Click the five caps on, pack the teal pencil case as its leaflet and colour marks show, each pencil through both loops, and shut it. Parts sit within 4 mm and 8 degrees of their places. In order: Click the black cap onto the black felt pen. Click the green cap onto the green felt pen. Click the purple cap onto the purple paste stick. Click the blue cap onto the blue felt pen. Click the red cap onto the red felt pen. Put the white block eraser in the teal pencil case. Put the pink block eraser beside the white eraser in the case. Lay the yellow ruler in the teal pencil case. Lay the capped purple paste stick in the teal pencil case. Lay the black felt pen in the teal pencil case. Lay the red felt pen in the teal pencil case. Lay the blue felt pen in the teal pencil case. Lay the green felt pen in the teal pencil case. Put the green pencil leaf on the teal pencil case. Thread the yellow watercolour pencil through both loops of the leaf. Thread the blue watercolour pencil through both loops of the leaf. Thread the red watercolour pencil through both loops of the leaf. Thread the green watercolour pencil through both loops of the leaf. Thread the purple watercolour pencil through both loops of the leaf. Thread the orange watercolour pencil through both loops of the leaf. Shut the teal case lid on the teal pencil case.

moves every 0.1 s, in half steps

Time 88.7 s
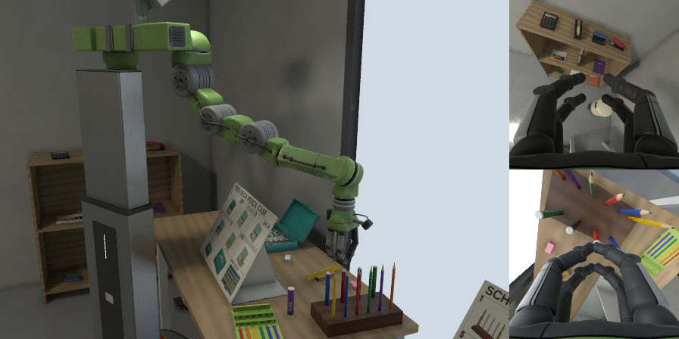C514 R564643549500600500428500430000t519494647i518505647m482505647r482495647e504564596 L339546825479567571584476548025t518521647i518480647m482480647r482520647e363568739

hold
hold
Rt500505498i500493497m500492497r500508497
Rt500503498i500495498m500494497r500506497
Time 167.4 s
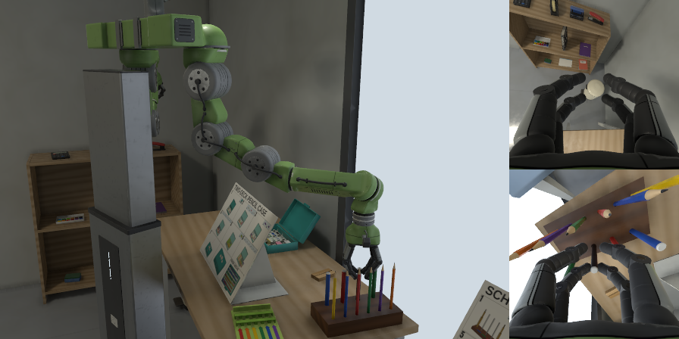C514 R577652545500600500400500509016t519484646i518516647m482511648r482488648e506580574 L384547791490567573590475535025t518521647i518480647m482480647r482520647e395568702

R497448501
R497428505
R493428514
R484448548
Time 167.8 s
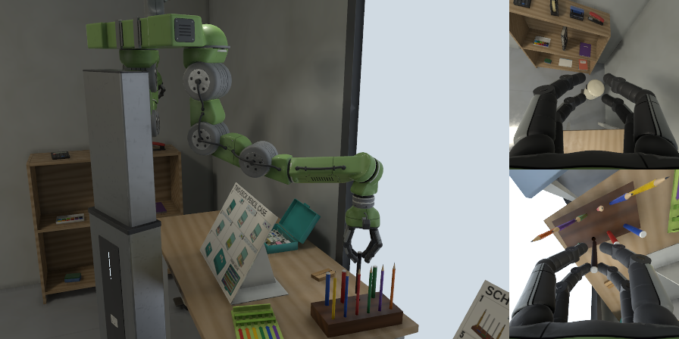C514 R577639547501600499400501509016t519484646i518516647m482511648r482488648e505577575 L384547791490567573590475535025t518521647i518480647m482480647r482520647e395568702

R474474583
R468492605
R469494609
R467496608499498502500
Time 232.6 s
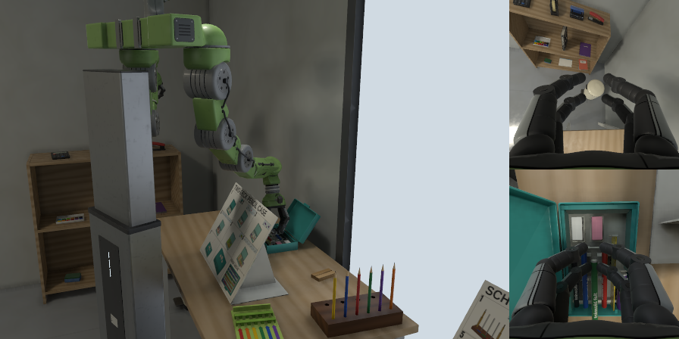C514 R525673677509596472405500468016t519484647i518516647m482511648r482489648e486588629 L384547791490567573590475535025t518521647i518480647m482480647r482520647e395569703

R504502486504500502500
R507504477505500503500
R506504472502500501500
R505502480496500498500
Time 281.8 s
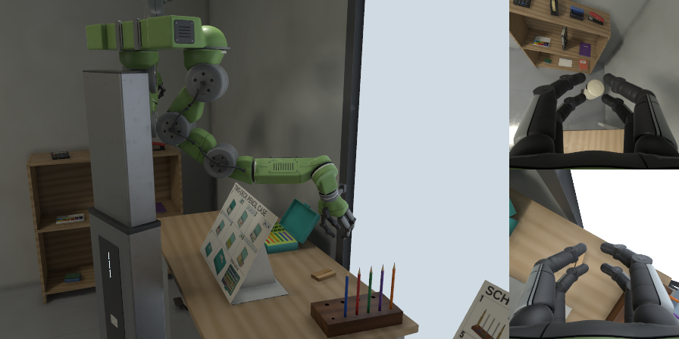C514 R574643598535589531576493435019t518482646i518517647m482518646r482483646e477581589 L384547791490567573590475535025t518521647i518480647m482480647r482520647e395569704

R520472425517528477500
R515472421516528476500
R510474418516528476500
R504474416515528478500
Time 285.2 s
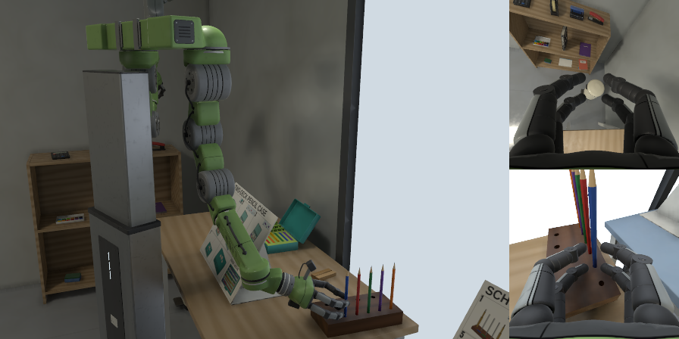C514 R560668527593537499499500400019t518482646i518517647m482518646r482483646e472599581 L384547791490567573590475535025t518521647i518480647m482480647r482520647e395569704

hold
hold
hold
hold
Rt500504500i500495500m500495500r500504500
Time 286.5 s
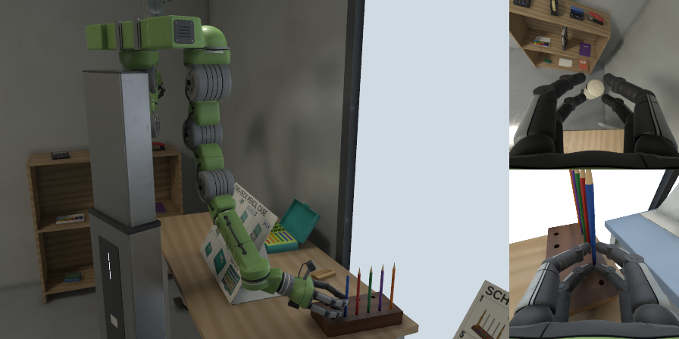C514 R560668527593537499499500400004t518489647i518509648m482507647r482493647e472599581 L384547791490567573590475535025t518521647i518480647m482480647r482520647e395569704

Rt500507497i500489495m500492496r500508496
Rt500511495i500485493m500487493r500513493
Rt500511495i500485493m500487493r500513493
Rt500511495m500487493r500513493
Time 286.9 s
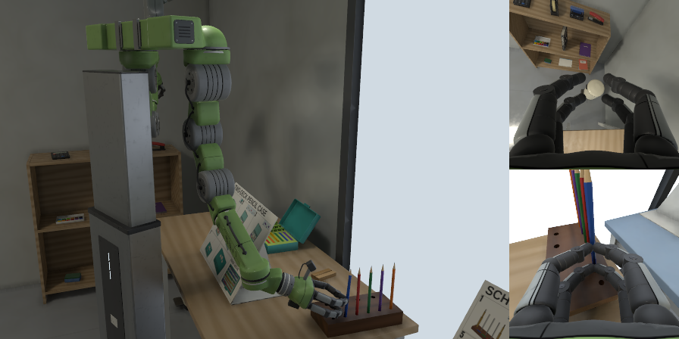C514 R560668527593537499499500400000t518494645i518504645m482506646r482494646e472599581 L384547791490567573590475535025t518521647i518480647m482480647r482520647e395569704

Rt500504499i500493497m500491496r500508496
hold
Rt500502500i500496499m500495498r500505498
hold
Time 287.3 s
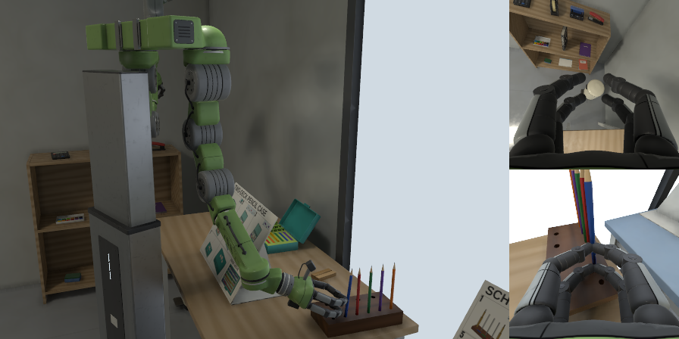C514 R560668527593537499499500400000t518492646i518504646m482506646r482494646e472599581 L384547791490567573590475535025t518521647i518480647m482480647r482520647e395569704

Rt500502499i500497498m500496498r500504498
Rt500497500i500503500m500502500r500498500
Rt500492500i500510500m500509500r500491500
Rt500491501i500512501m500511501r500489501
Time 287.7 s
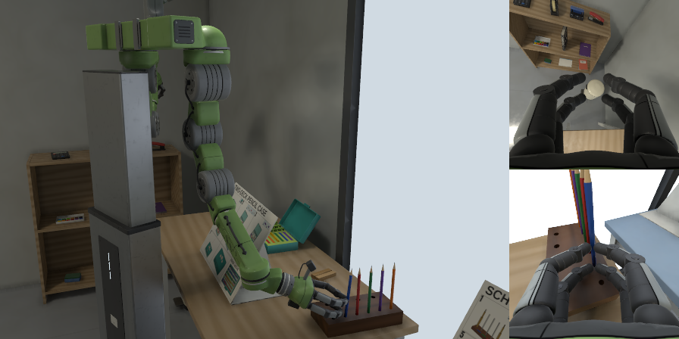C514 R560668527593537499499500400007t518487646i518510646m482510646r482489646e472599581 L384547791490567573590475535025t518521647i518480647m482480647r482520647e395569704

Ri500510501
hold
Rt500499500m500502500
hold
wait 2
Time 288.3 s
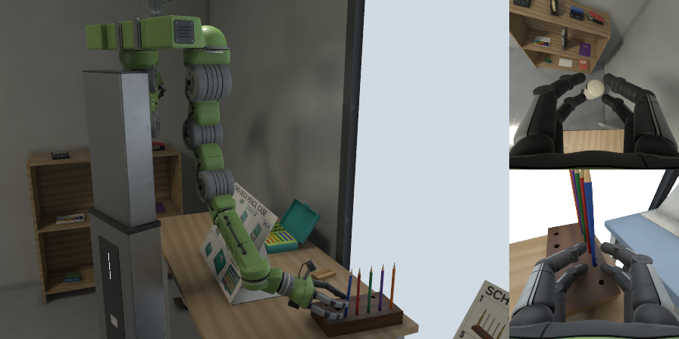C514 R560668527593537499499500400019t518482647i518517647m482517647r482482647e472599581 L384547791490567573590475535025t518521647i518480647m482480647r482520647e395569704

R500478500
R499456497
R499440497
R498438499
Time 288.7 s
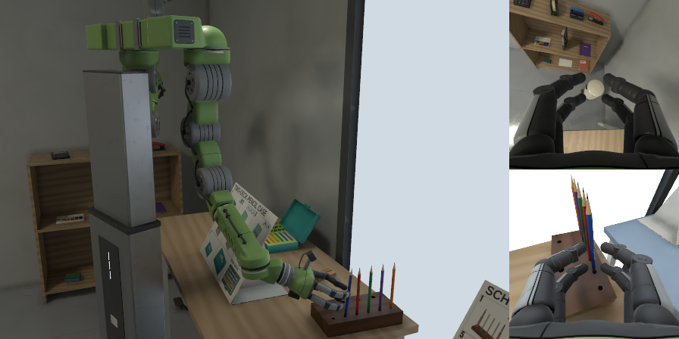C514 R560659527593538499499500400019t518482647i518517647m482517647r482482647e470597584 L384547791490567573590475535025t518521647i518480647m482480647r482520647e395569704

R500436500
R500436500
R501436498
R501438498
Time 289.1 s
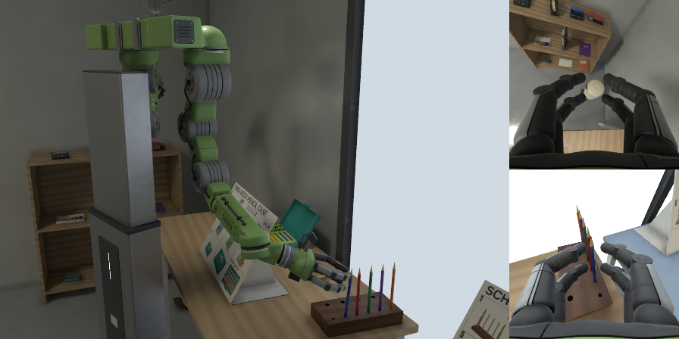C514 R560646527593538499499500400019t518482647i518517647m482517647r482482647e467594589 L384547791490567573590475535025t518521647i518480647m482480647r482520647e395569704

R501446498
R501456498
R500474500
hold
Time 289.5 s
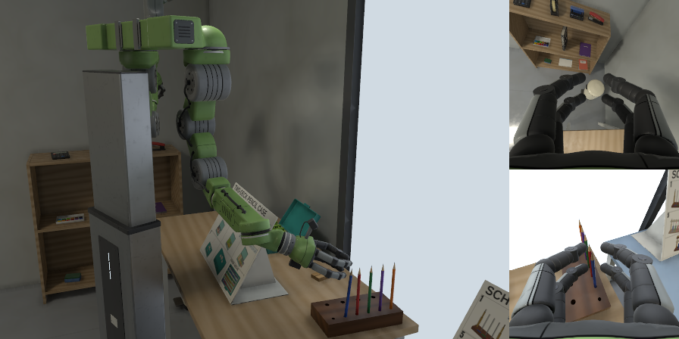C514 R560639527593538499499500400019t518482647i518517647m482517647r482482647e466592591 L384547791490567573590475535025t518521647i518480647m482480647r482520647e395569704

hold
hold
R499500497
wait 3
R509510500499500506500
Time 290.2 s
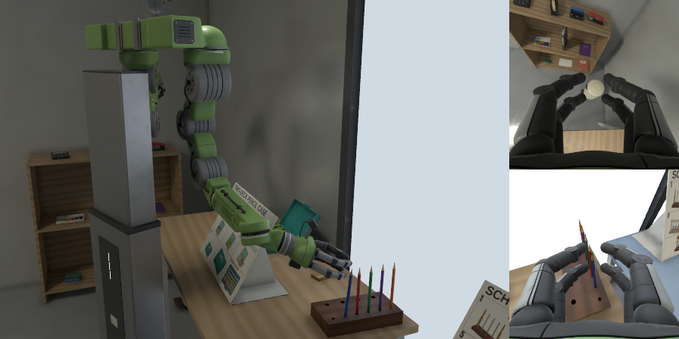C514 R560639527593537499499500400019t518482647i518517647m482517647r482482647e466592591 L384547791490567573590475535025t518521647i518480647m482480647r482520647e395569704

R516522503497500512500
R514544502498498510500
R506564501497500505500
R501576498498500504500
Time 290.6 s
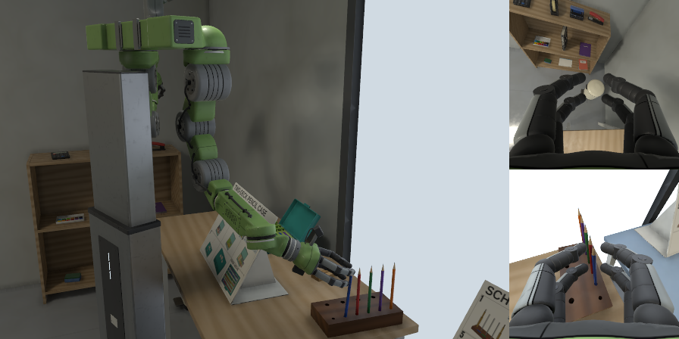C514 R563647528590543499500498400019t518482647i518517647m482517647r482482647e468593589 L384547791490567573590475535025t518521647i518480647m482480647r482520647e395569704

R496578498
R493574497
R493568497
R495556497
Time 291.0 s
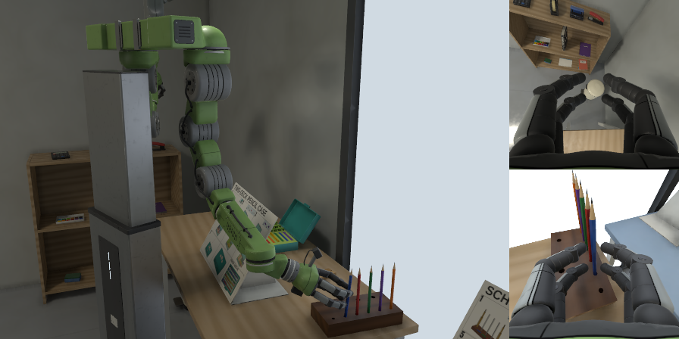C514 R562662527590543499500498400019t518482647i518517647m482517647r482482647e470597584 L384547791490567573590475535025t518521647i518480647m482480647r482520647e395569704

R496542498
R496524498
R498508499
hold
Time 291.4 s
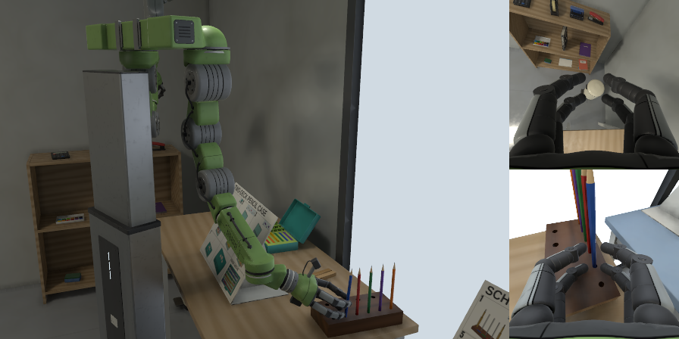C514 R562668527590543499500498400019t518482647i518517647m482517647r482482647e472598582 L384547791490567573590475535025t518521647i518480647m482480647r482520647e395569704

hold
hold
Rt500503500i500497500m500497500r500503500
Rt500505500i500495500m500495500r500506500
Rt500505500i500495500m500495500
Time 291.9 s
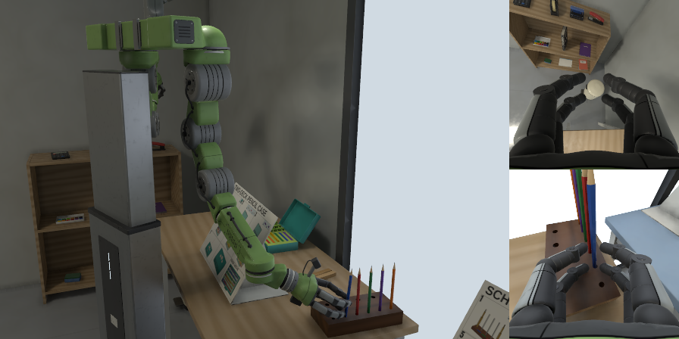C514 R562668527590544499500498400014t518485647i518515647m482515647r482485647e472598582 L384547791490567573590475535025t518521647i518480647m482480647r482520647e395569704

Rt500505500i500495500m500495500r500506500
Rt500505500i500495500m500495500r500506500
Rt500505500i500495500m500495500r500506500
Rt500501500i500499500m500494500r500506500
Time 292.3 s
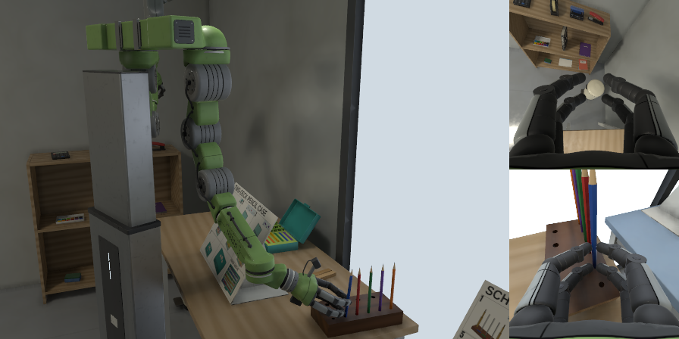C514 R562668527590544499500498400005t518490647i518511647m482509647r482492647e472598582 L384547791490567573590475535025t518521647i518480647m482480647r482520647e395569704

Rt500501499i500498499m500497499r500502499
Rt500505498i500492497m500495497r500506497
Rt500510496i500486494m500490494r500511494
Rt500512495i500483492m500486493r500514492
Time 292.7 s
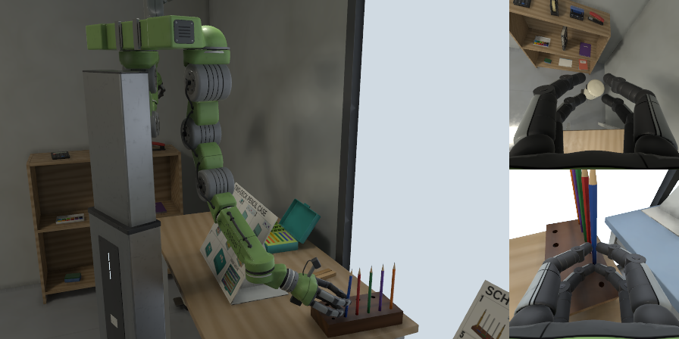C514 R562668527590544499500498400003t518491647i518510647m482507646r482494646e472598582 L384547791490567573590475535025t518521647i518480647m482480647r482520647e395569704

Rr500514493
hold
hold
R500474500
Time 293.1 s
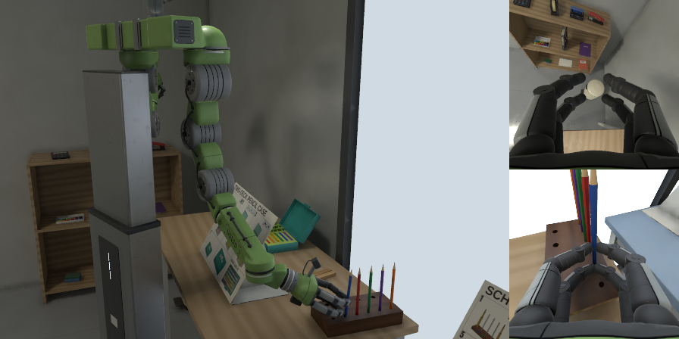C514 R562668527590544499500498400002t518492647i518510647m482506645r482495646e472598582 L384547791490567573590475535025t518521647i518480647m482480647r482520647e395569704

R502448501
R503430508499498502500
R502432519501492503500
R498450541498482508500
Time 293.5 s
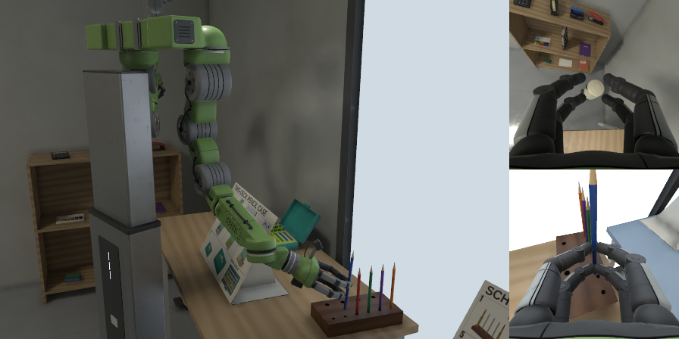C514 R562654530589545502503498400002t518492647i518510647m482506645r482495646e469595587 L384547791490567573590475535025t518521647i518480647m482480647r482520647e395569704

R494472564497472512500
R495486577497466516500
R496490580497464516500
R497494582497464516500
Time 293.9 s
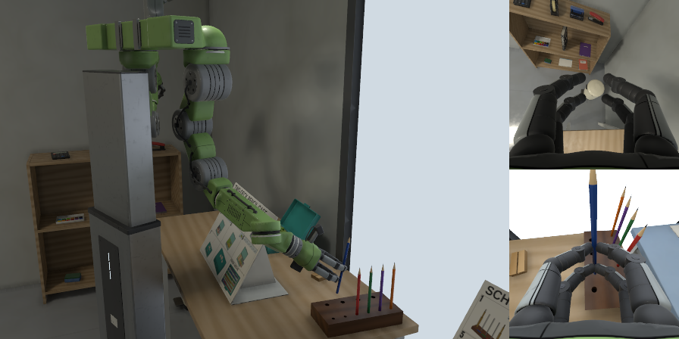C514 R561652546581555519526496403002t518492647i518510647m482506645r482495646e466592591 L384547791490567573590475535025t518521647i518480647m482480647r482520647e395569704

R495498582497464516500
R495500582496464518500
R495500582496464518500
R496502580495464520500
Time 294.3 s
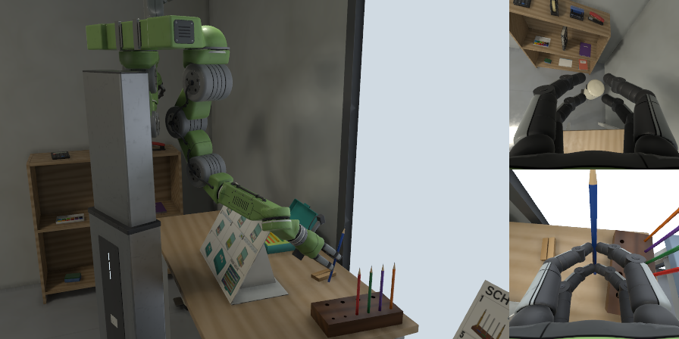C514 R559652564567566535548497413002t518492647i518510647m482506645r482495646e464590593 L384547791490567573590475535025t518521647i518480647m482480647r482520647e395569704

R495504577493464519500
R494506574491466518500
R494506574491466518500
R495508571490466517500e511482490 Le499500502
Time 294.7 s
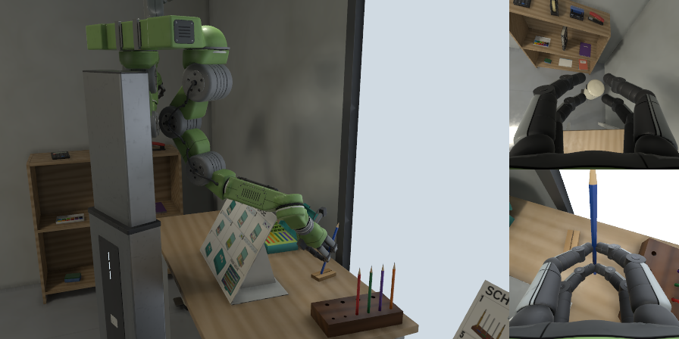C514 R558653580548576544568500426002t518492647i518510647m482506645r482495646e464588592 L384547791490567573590475535025t518521647i518480647m482480647r482520647e395569704

R494508568490466517500
R493510565487468518500
R493510561485468517500
R494510559482468516500
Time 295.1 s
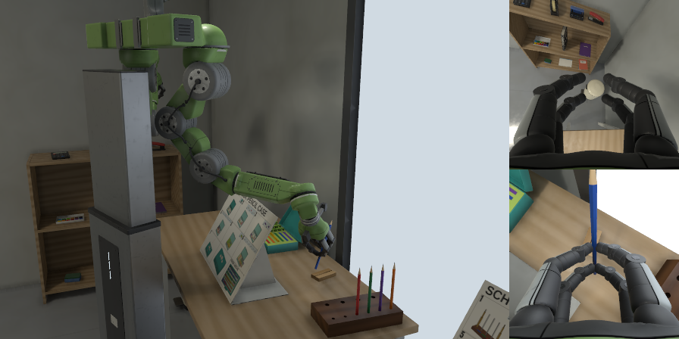C514 R556656593528585544583502444002t518492647i518510647m482506645r482495646e467585590 L384547791490567573590475535025t518521647i518480647m482480647r482520647e395570704

R495510557482470514500
R496510556481470513500
R494510555479472512500
R495510553477472511500
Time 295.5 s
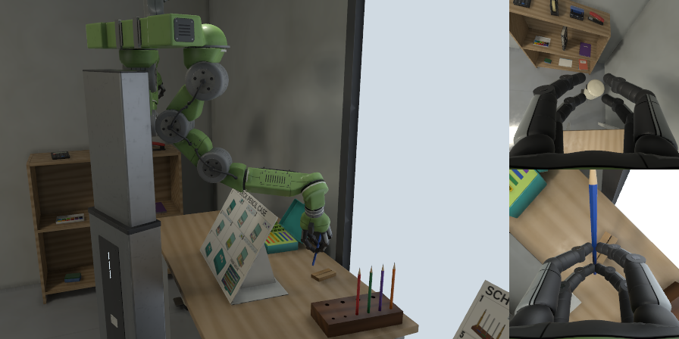C514 R555658605512593534592503461002t518492647i518510647m482506645r482495646e471585589 L384547791490567573590475535025t518521647i518480647m482480647r482520647e395570704

R494512550477472511500
R497510549475472510500
R495510548474474508500
R495508548473474505500
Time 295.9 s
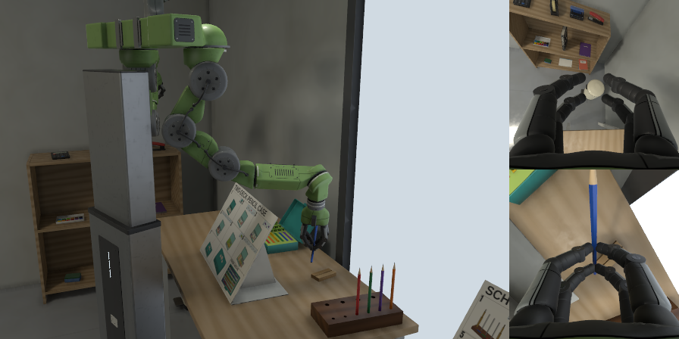C514 R553661615500598517598503479002t518492647i518510647m482506645r482495646e478584591 L384547791490567573590475535025t518521647i518480647m482480647r482520647e395570704

R494508550471474504500
R493506552471476502500
R491506553471476502500
R489506557471476502500
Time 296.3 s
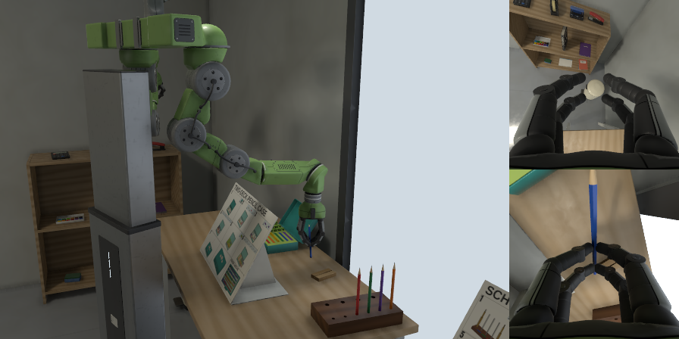C514 R552663625497600496600503496002t518492647i518510647m482506645r482495646e484583596 L384547791490567573590475535025t518521647i518480647m482480647r482520647e395570704

R487504560471476500500
R481500564470476497500
R475498568471476495500
R469496576472476494500
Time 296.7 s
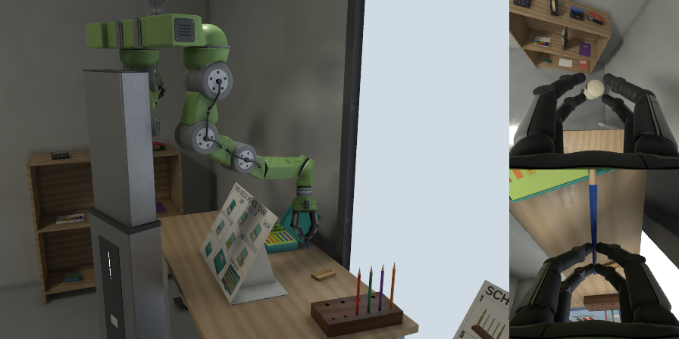C514 R548663638502597474599501513002t518492647i518510647m482506645r482495646e488582606 L384547791490567573590475535025t518521647i518480647m482480647r482520647e395570704

R462496581472476493500
R452494588474476494500
R448494586477478493500
R459504564485484495500
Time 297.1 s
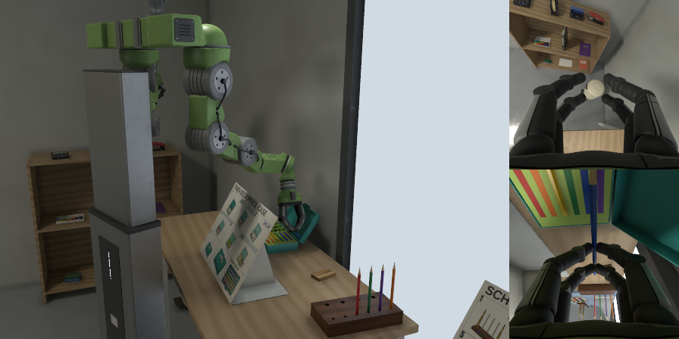C514 R538662656513590458596500529002t518492647i518510647m482506645r482495646e489580620 L384547791490567573590475535025t518521647i518480647m482480647r482520647e395570704

R474514536492492498500
R490514513
R497506501500498500500
hold
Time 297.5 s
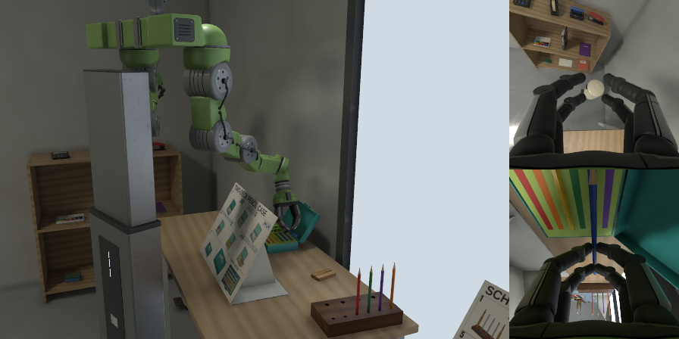C514 R536664659514589456595500531002t518492647i518510647m482506645r482495646e490579626 L384547791490567573590475535025t518521647i518480647m482480647r482520647e395570704

hold
hold
hold
hold
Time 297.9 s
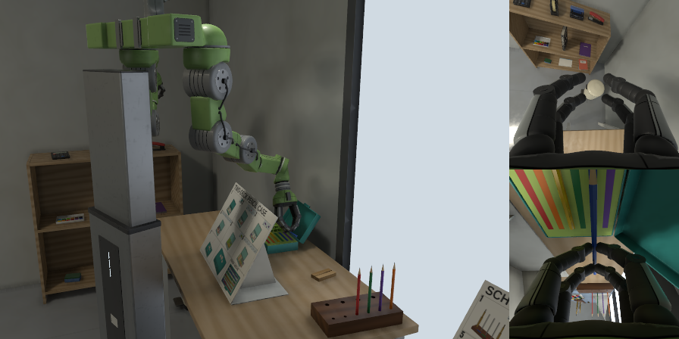C514 R536664659514589456595500531002t518492647i518510647m482506645r482495646e489579625 L384547791490567573590475535025t518521647i518480647m482480647r482520647e395570704

hold
hold
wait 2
R500518500
R498536504
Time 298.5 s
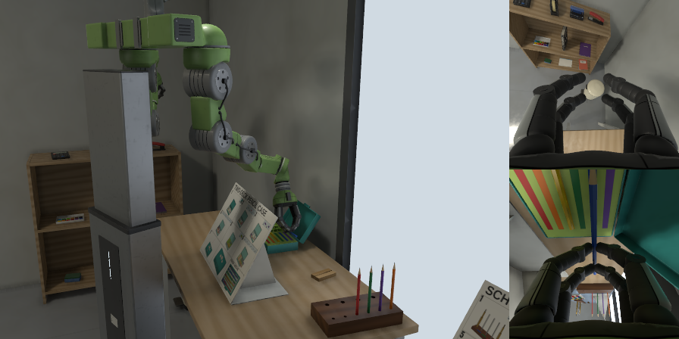C514 R536665659514589456595500531002t518492647i518510647m482506645r482495646e490580626 L384547791490567573590475535025t518521647i518480647m482480647r482520647e395570704

R497540507e510514520
R497530512
R494518517500500500500
R492506523
